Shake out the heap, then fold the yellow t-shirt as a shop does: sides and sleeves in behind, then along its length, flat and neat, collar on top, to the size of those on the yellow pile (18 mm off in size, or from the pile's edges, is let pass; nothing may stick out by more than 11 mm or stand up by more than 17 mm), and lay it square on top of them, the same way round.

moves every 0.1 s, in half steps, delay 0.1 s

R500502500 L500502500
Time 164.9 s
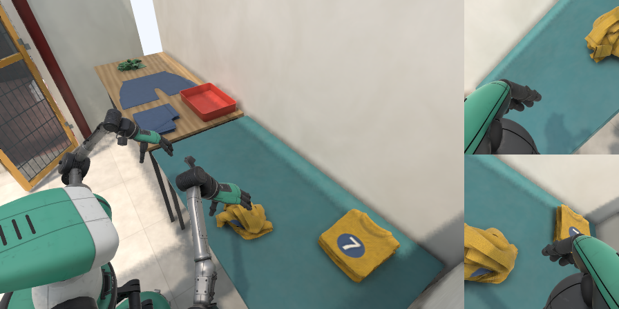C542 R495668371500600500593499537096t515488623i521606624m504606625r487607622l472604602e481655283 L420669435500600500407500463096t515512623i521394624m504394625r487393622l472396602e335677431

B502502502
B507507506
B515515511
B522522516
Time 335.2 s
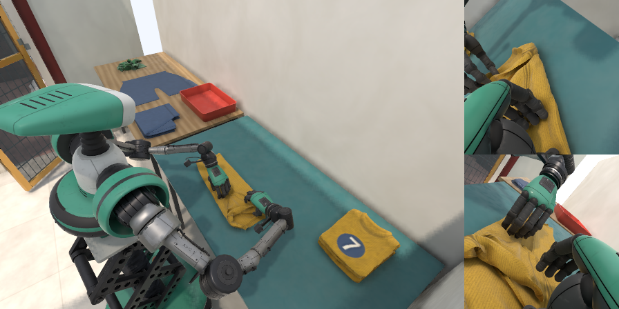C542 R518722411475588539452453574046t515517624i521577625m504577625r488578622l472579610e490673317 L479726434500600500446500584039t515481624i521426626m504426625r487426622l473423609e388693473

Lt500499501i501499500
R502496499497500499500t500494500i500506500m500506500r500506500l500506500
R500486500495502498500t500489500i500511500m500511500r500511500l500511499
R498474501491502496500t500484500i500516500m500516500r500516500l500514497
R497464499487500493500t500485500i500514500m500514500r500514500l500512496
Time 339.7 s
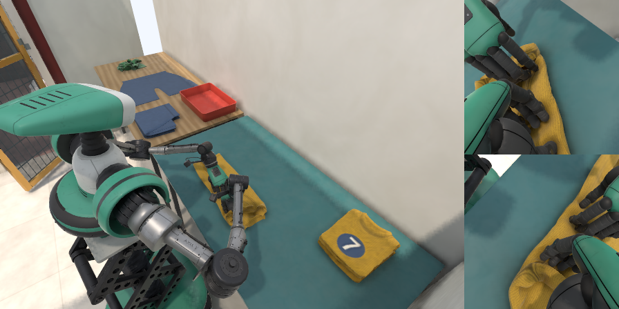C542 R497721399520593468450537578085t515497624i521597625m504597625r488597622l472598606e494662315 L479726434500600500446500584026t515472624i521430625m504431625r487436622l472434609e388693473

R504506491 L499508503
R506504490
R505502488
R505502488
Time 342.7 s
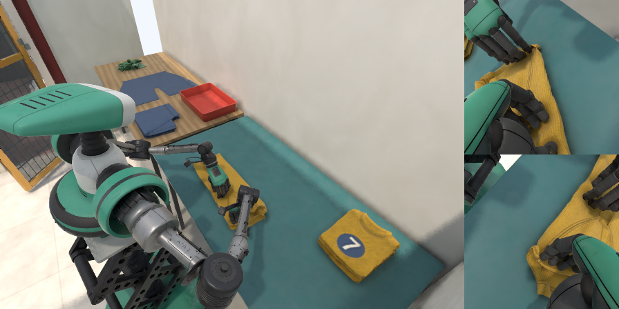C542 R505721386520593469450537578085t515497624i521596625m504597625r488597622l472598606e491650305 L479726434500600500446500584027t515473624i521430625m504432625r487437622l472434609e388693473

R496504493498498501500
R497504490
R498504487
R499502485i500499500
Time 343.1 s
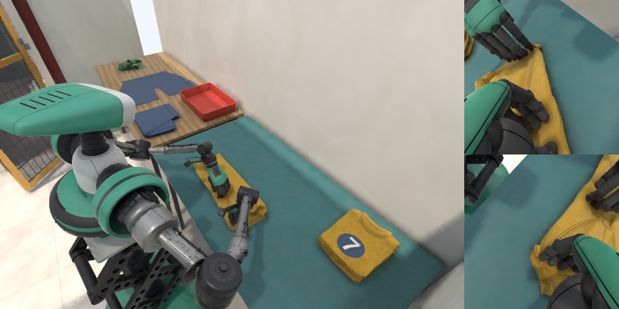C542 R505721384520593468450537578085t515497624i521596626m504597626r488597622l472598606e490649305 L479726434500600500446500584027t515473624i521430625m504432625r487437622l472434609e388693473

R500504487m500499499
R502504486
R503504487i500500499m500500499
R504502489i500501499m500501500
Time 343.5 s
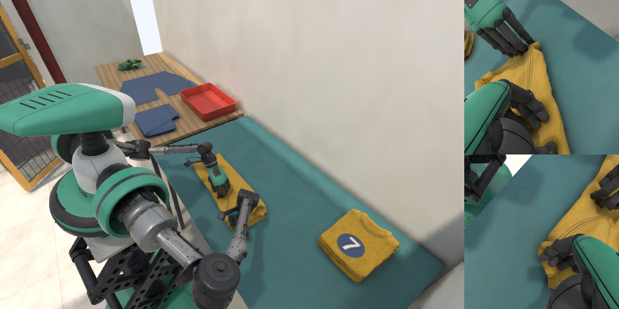C542 R505722381520593468450538578084t515497624i521595626m504596625r488597622l472598606e489645303 L479726434500600500446500584026t515473624i521430625m504432625r487437622l472434609e388693473

R504502494i500502500
R502504495
hold
R500502500
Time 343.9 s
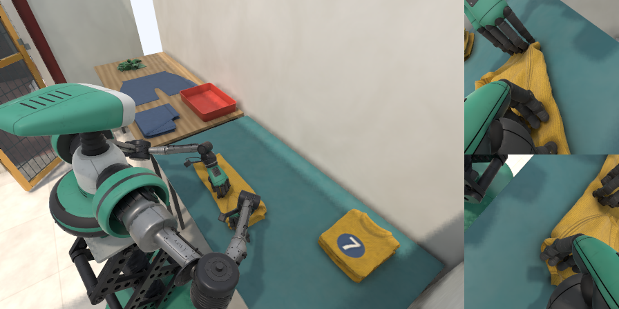C542 R505722380520593468449537578085t515497624i521597626m504597625r488597622l472598606e489643302 L479726434500600500446500584026t515473624i521430625m504432625r487437622l472434609e388693473

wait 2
R502492499
R504478496
R508468494499502498500
R510464497
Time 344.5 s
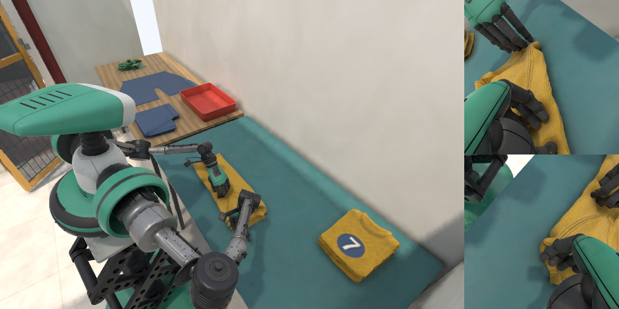C542 R506718379520593468450538578085t515497624i521597626m504597625r488597622l472598606e488641301 L479726434500600500446500584026t515473624i521430625m504432625r487437622l472434609e388693473

R516466505
R524474513
R536482527
R544486539
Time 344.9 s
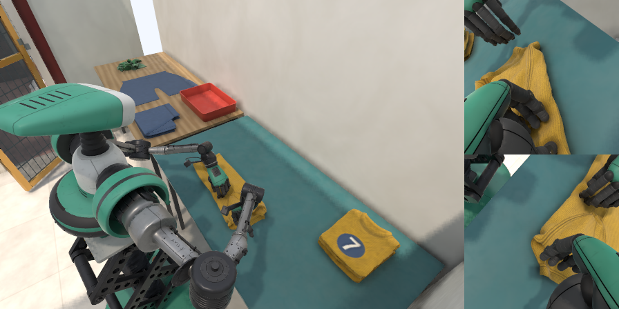C542 R509712380520592468450538578085t515497624i521597626m504597625r488597622l472598606e488641301 L479726434500600500446500584026t515473624i521430625m504432625r487437622l472434609e388693473

R546490542
R541496542
R534500537e519534538
R525502528e514520529
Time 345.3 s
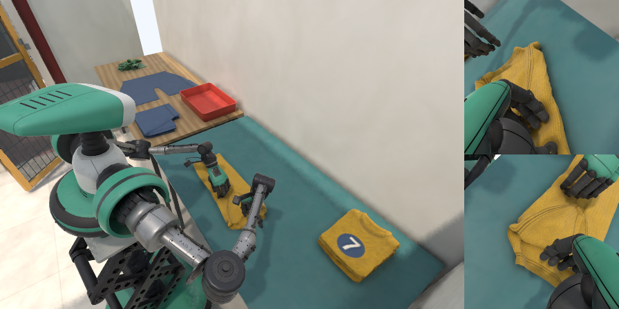C542 R519709388520593468450538578085t515497624i521597626m504597625r488597622l472598606e493654310 L479726434500600500446500584026t515473624i521430625m504432625r487437622l472434609e388693473

R513500516e507512514
hold
R501502502502500499500
hold
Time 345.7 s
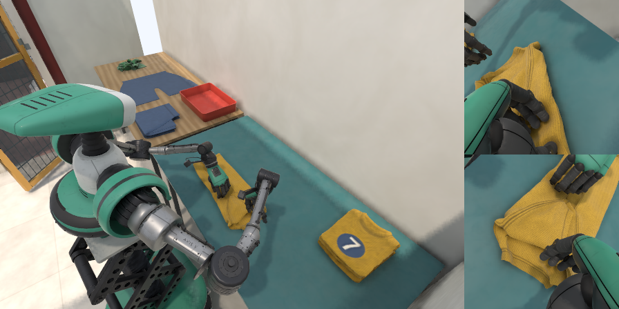C542 R522709392520592468450538578085t515497624i521597626m504597625r488597622l472598606e495657314 L479726434500600500446500584026t515473624i521430625m504432625r487437622l472434609e388694473

hold
R504502512500496500500
R508502525500492500500
R512504538500488500500
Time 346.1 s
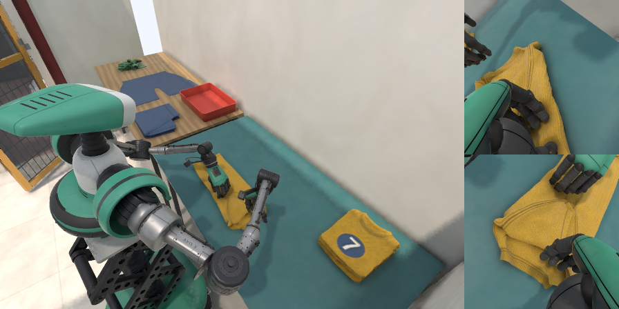C542 R522709393521593469450538578085t515497624i521597626m504597625r488597622l472598606e495657315 L479726434500600500446500584026t515473624i521430625m504432625r487437622l472434609e388694473

R515506548500484500500
R519506555500478500500
R518506558500474500500
R516508550500474500500
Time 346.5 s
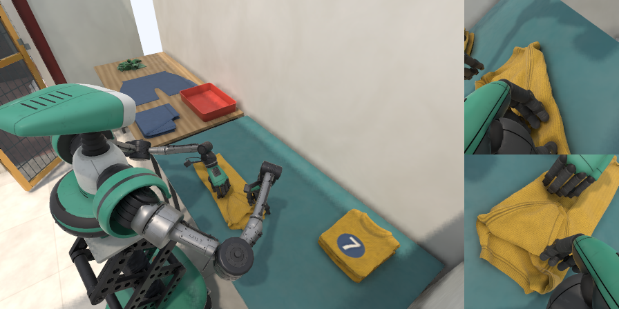C542 R526709403524593471440537571085t515497624i521597626m504597625r488597622l472598606e499664326 L479726434500600500446500584026t515473624i521430625m504432625r487437622l472434609e388694473

R515512539499474498500
R512518523500478500500
R510524511502486499500
R509534504502492499500
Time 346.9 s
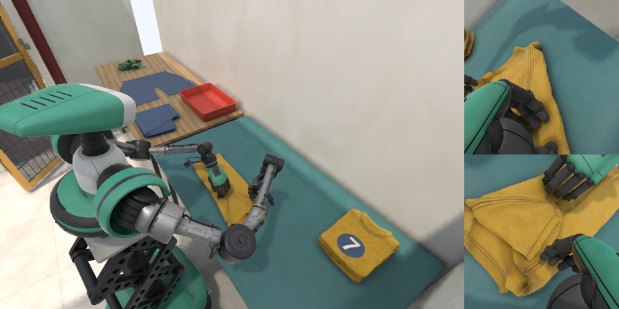C542 R529712412529593476427537558085t515497624i521597626m504597625r488597622l472598606e501668338 L479726434500600500446500584026t515473624i521430625m504432625r487437622l472434609e388694473

R505542502
R502538499
R502528499
R502516499
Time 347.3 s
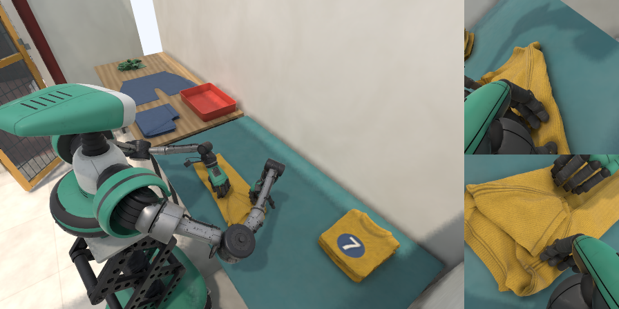C542 R530719412530593477426537556085t515497624i521597626m504597625r488597622l472598606e500670338 L479726434500600500446500584026t515473624i521430625m504432625r487437622l472434609e388694473

hold
hold
hold
R502502499
R504502498
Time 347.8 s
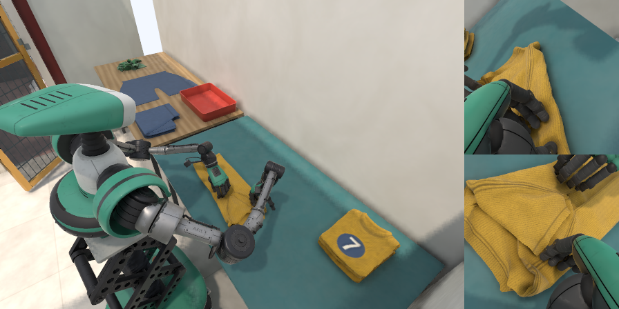C542 R531721412530593478426537556085t515497624i521597626m504597625r488597622l472598606e500670338 L479726434500600500446500584026t515473624i521430625m504432625r487437622l472434609e388694473

R507502496
R509502496
R512504496
R515504495
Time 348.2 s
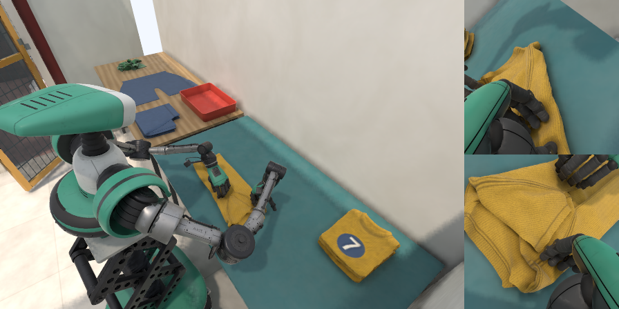C542 R532721411530593478426537556085t515497624i521597626m504597625r488597622l472598606e500670338 L479726434500600500446500584026t515473624i521430625m504432625r487437622l472434609e388694473

R514502493
R514502493
R514504493
R515504495
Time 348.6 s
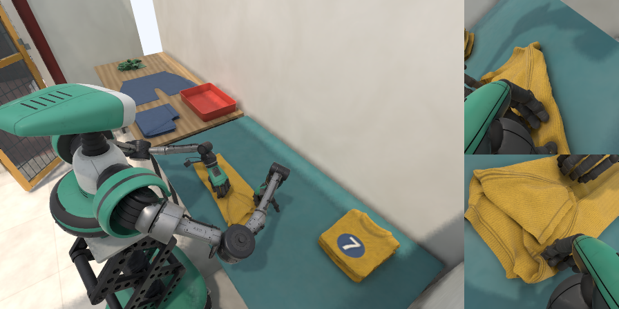C542 R535721410530593478426537556085t515497624i521597626m504597625r488597622l472598606e500670338 L479726434500600500446500584027t515473624i521430625m504432625r487437622l472434609e388694473

R515504495497502499500
R515504495
R514504493500500500500
R514504493
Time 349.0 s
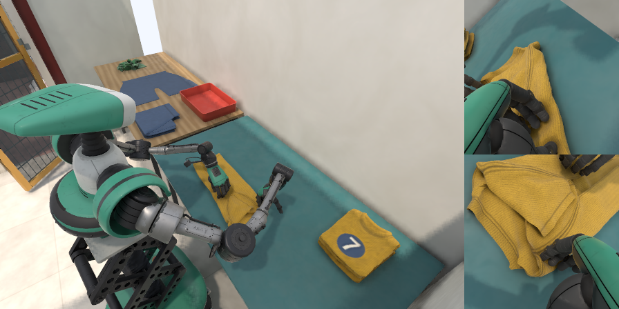C542 R539721408530593476427538557085t515497624i521597626m504597625r488597622l472598606e500669339 L479726434500600500446500584026t515473624i521430625m504432625r487437622l472434609e388694473

R513502494
R510502497
R508504498
R505504497
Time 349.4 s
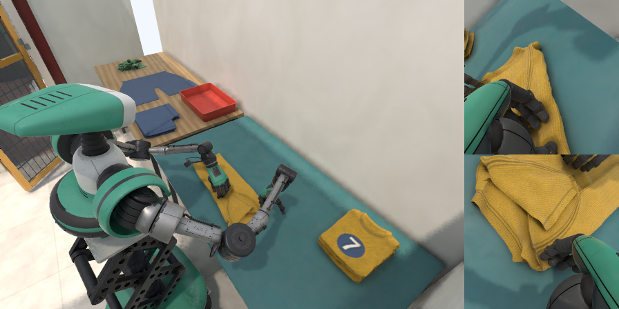C542 R541721407530593477427537557085t515497624i521597626m504597625r488597622l472598606e500669339 L479726434500600500446500584026t515473624i521430625m504432625r487437622l472434609e388694473

R504502498
hold
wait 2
R500504500
R500508500
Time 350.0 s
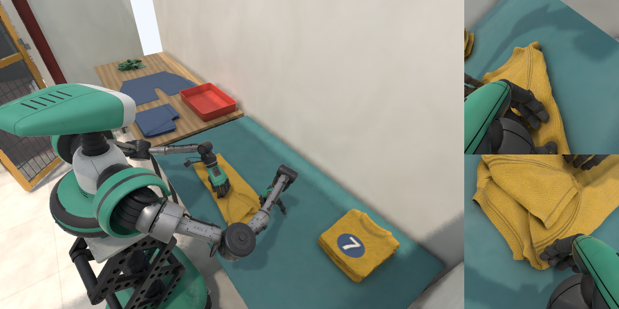C542 R542721407530593477427538557085t515497624i521597626m504597625r488597622l472598606e500669339 L479726434500600500446500584026t515473624i521430625m504432625r487437622l472434609e388694473

R500510500
R500510500i500499499
R500510500
hold
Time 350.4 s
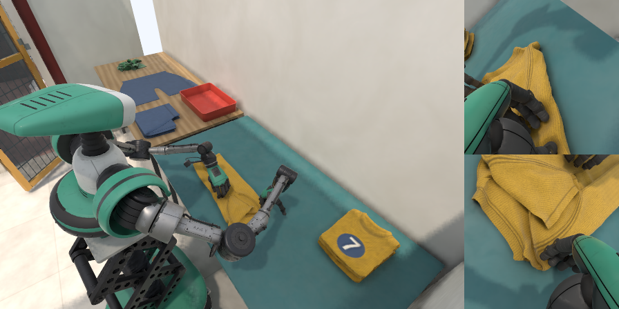C542 R541722407530593477427537557085t515497624i521597625m504597625r488597622l472598606e500669339 L479726434500600500446500584027t515473624i521430625m504432625r487437622l472434609e388694473

R502508499
hold
R502510499i500500501
Rm499501500
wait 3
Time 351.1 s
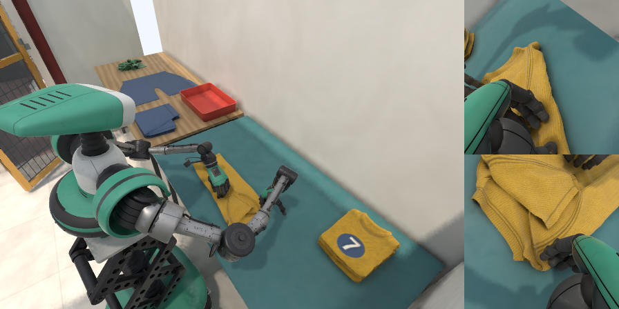C542 R541722407529593478426537557085t515497624i521596625m504596625r488597622l472598606e500669340 L479726434500600500446500584027t515473624i521430625m504432625r487437622l472434609e388694473

hold
hold
Rm500501501
hold
hold
Ri499501500
Rm500502500
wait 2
R503498501
R503492501m501502499
R503482501
R501470502t500504500i500498500m500498500r500499500l501489504
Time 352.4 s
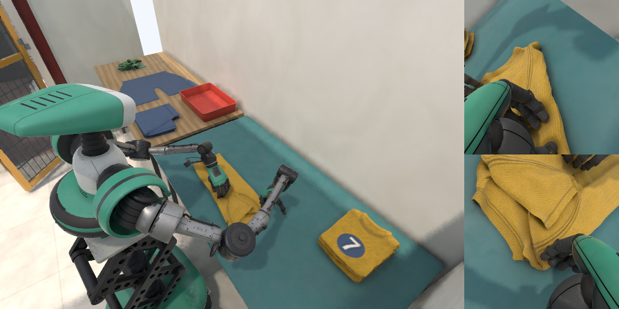C542 R542721407529593477426537557086t515497624i520597625m504598626r488597622l472598606e500669340 L479726434500600500446500584027t515473624i521430625m504432625r487437622l472434609e388694473

R499462507500504500500t500509500i501492500m500492500r500493500
R495462512502510504500t500512500i501488500m499488500r500489500
R488464521505514506500t500505500m500489500r500490500
R484466530508516507500t500504500m500495500r500496500
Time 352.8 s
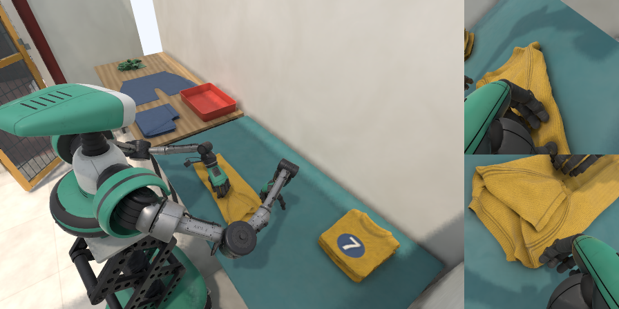C542 R541713409527593477429536561067t515506624i521587625m504589625r488588622l473587610e501667340 L479726434500600500446500584027t516473624i521430625m504432625r487437622l472434609e388694473

R479474535508516507500t500504500m500499500r500498500
R479484535505512506500t500514500i500494500m500498500
R481490529505508506500t500502500i500498500m500499500
R486494521503506505500t500497500i500501500
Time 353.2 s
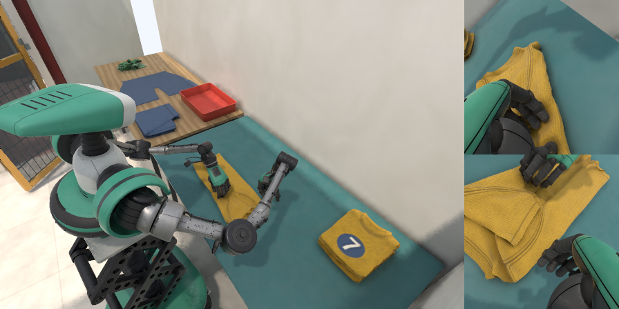C542 R537707415521596479433530569057t515512624i521584625m504585625r488585622l473587610e502667342 L479726434500600500446500584027t516473624i521430625m504432625r487437622l472434609e388694473

R494500510501504502500 L498508501
hold
R500502500
hold
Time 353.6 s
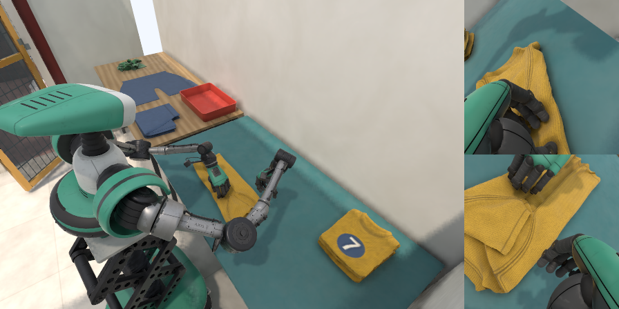C542 R535706418518596480435527571060t515509624i521584625m504585625r488585622l473587610e502667344 L479726434500600500446500584027t515473624i521430625m504432625r487437622l472434609e388694473

R499502503t500503500i500497500m500497500r500498500l500499500
R494504510503502501500t500508500i500492500m500492500r500492500l500493500
R485504519504504503500t500504500i500498500m500499500r500494500l500494500
R474504529504506504500t501515498i500493499m500496499r500494500l500494499
R468504538506506504500t500502500i500496500m500496500l500500499
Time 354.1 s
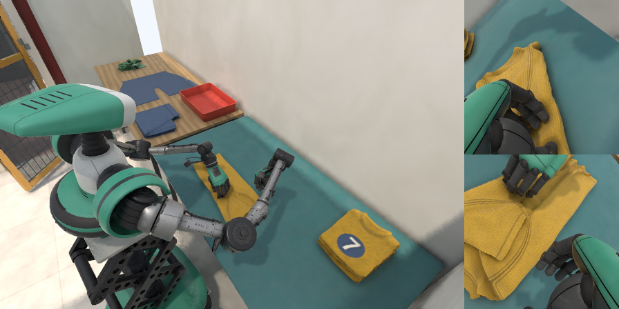C542 R533706421517597481436525573050t515515624i521580625m504580625r488579622l473580610e501668344 L479726434500600500446500584027t515473624i521430625m504432625r487437622l472434609e388694473

R459506547507508505500t500503500i500495500r500496500l499497500
R453506554510510506500m500496501
R452510555511512508500t500512498i500494499m500498499l500497500
R453512553511512508500t499500500i500499500m500498500
